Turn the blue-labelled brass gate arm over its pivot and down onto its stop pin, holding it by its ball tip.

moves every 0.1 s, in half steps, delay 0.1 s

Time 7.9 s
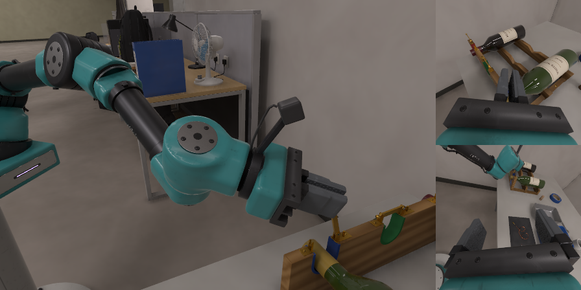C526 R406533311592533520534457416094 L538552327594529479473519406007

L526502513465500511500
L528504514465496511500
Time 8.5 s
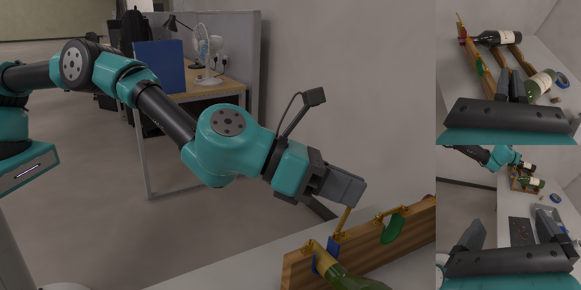C526 R406533311592533520534457416094 L547553331590529469475476406007

L520518510467490512500
L518520510465490511500
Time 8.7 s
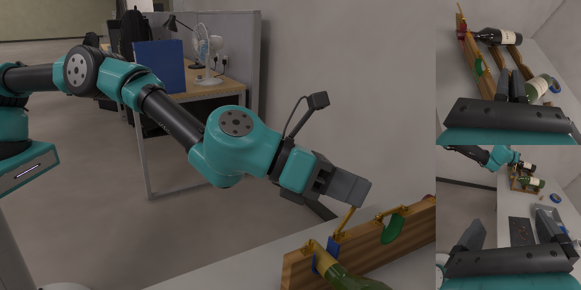C526 R406533311592533520534457416094 L549554333590529468479463409007

L515522507465490509500
L511522506465490509500
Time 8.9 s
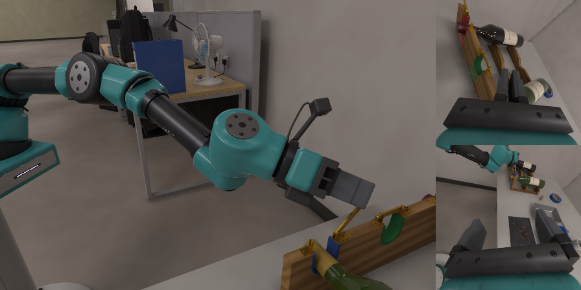C526 R406533311592533520534457416094 L551556334590529467484451414007

L509522504465490511500
L507524504465490511500
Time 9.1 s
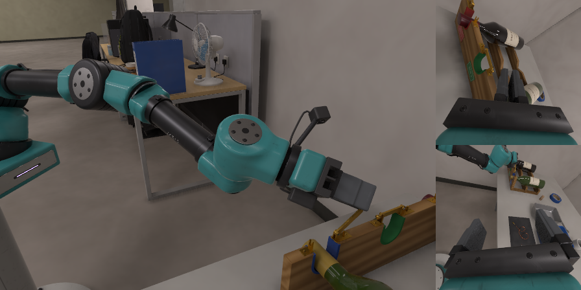C526 R406533311592533520534457416094 L553558335590528467489439421007

L505522503465490509500
L504522503467490510500
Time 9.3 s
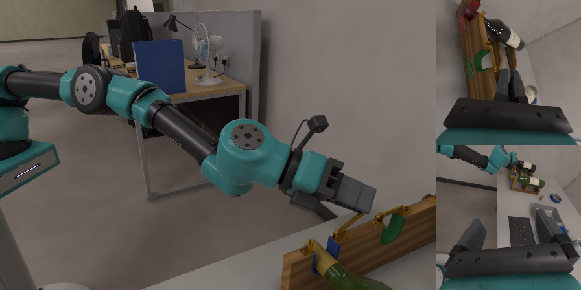C526 R406533311592533520534457416094 L554561336590527467495429430007

L502518500472492509500
L500514498476494507500
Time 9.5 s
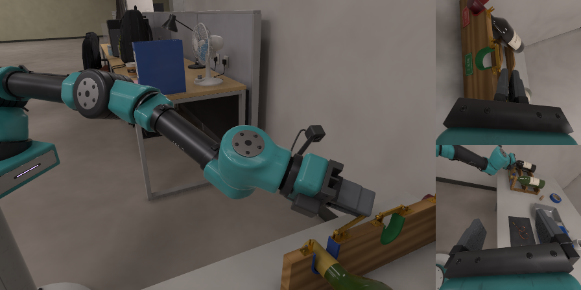C526 R406533311592533520534457416094 L554562337591526467499423437007

L500512498482496507500
L499510496487496503500
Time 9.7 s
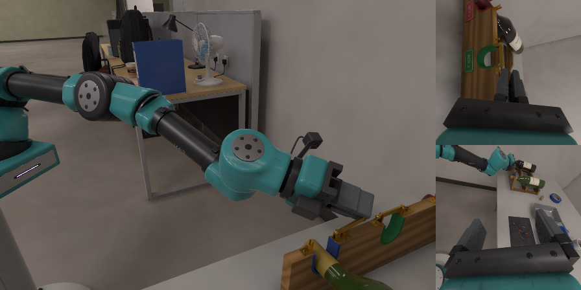C526 R406533311592533520534457416094 L555564337591526467504415447007

L499510496493498503500
L499508496
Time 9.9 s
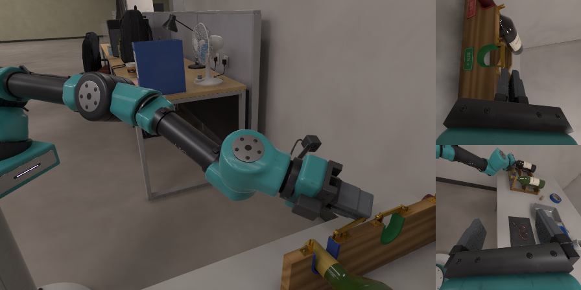C526 R406533311592533520534457416094 L555564337591525467506413451006

hold
hold
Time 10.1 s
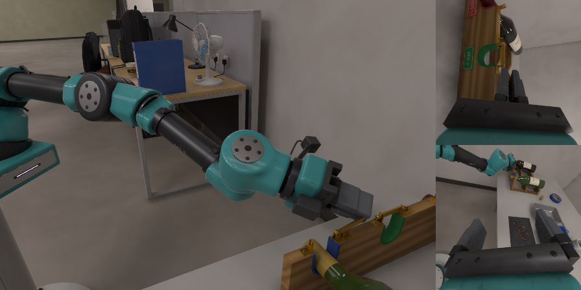C526 R406533311592533520534457416094 L555564337591525467507412452006

L500506498
L500504498500500500510
L500504498500500500509
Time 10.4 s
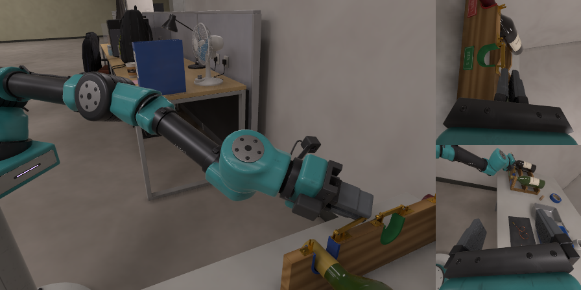C526 R406533311592533520534457416094 L555564337591526466507412452007

L500502500
R500500500
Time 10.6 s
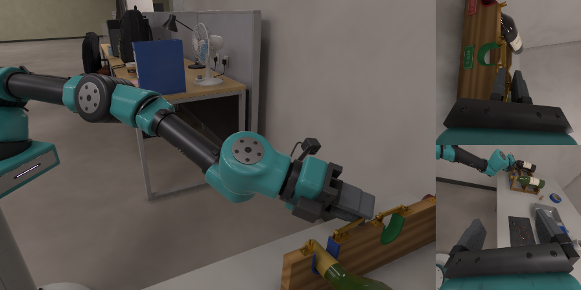C526 R406533311592533520534457416094 L555565336591526466507413452015

hold
L496498501504502501500
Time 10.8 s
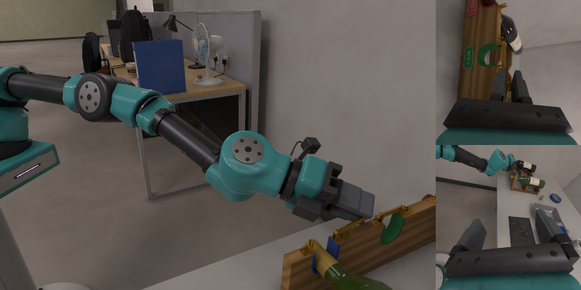C526 R406533311592533520534457416094 L555565337591526467507412452015

R500500500 L489496502508504502500
L484492507514508503500
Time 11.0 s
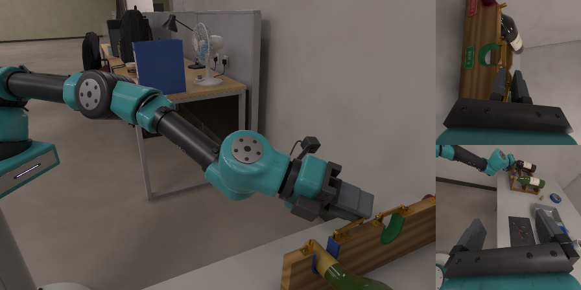C526 R406533311592533520534457416094 L554565337590526466507413450015

L478490510520510504500
L471484514524512505500
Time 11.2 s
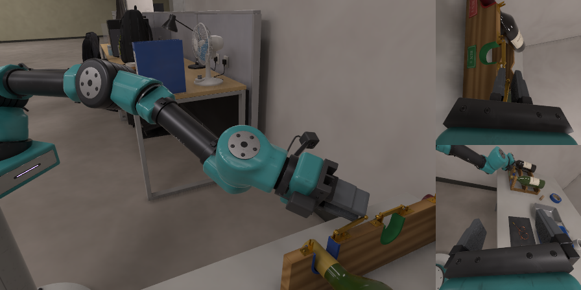C526 R406533311592533520534457416094 L552564338589529465506417445015

L462480517525514505535
L461474521527514506500
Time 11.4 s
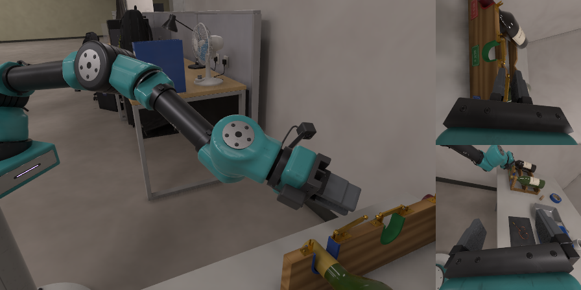C526 R406533311592533520534457416094 L549563339587533464505421439015

L461470521529514508500
L461464523529514508500
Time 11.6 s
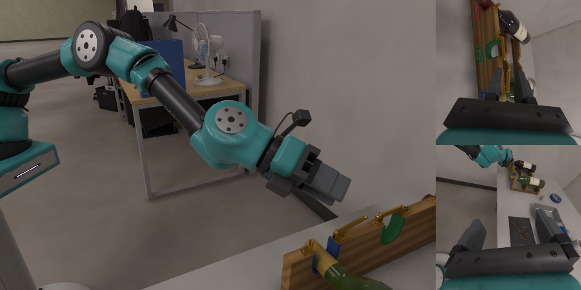C526 R406533311592533520534457416094 L544559342584540463502430429030

L461462523527514506500
L463460523518510504500
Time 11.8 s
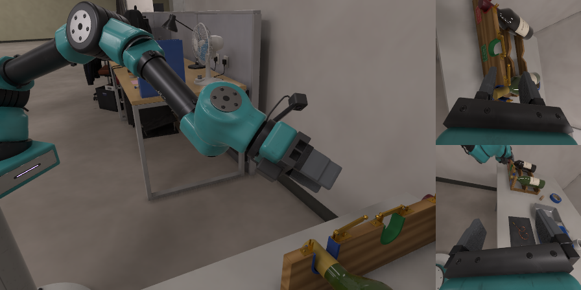C526 R406533311592533520534457416094 L541556344582545463501436423044

L467460524509504504500
L475466521
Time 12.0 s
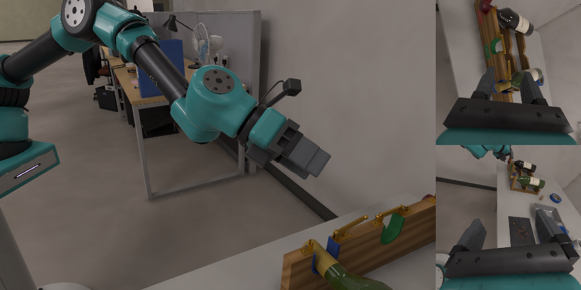C526 R406533311592533520534457416094 L536550347579549464498442418050

L483478513
L491488506500500500500
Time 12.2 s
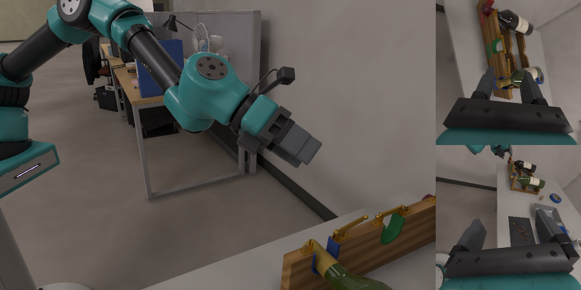C526 R406533311592533520534457416094 L533547349579550464498443418050

hold
hold
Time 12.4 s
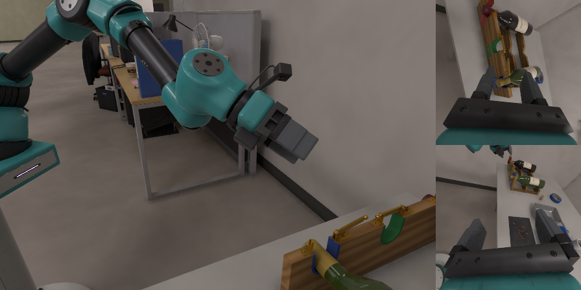C526 R406533311592533520534457416094 L532546350579550464498443418050

hold
hold
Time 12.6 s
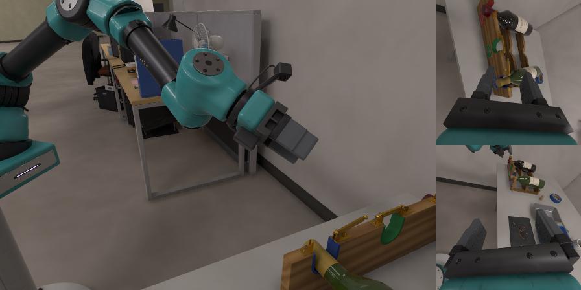C526 R406533311592533520534457416094 L532546350579550464498443418050

hold
hold
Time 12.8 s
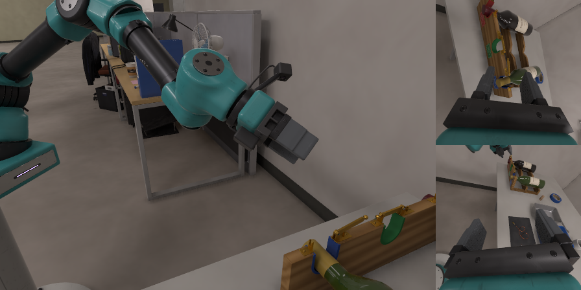C526 R406533311592533520534457416094 L532546350579550464498443418050

hold
hold
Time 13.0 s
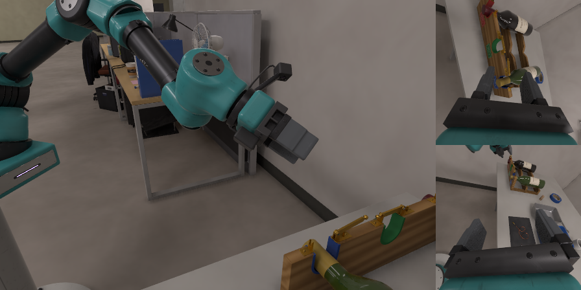C526 R406533311592533520534457416094 L532546350579550464498443418050

hold
hold
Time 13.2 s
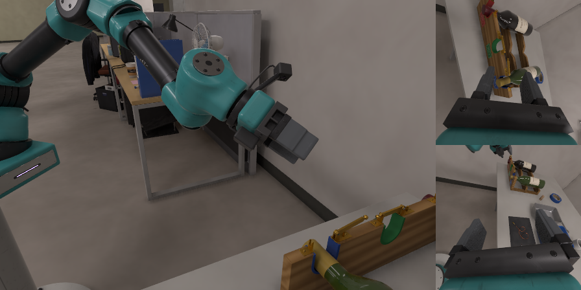C526 R406533311592533520534457416094 L532546350579550464498443418050

done
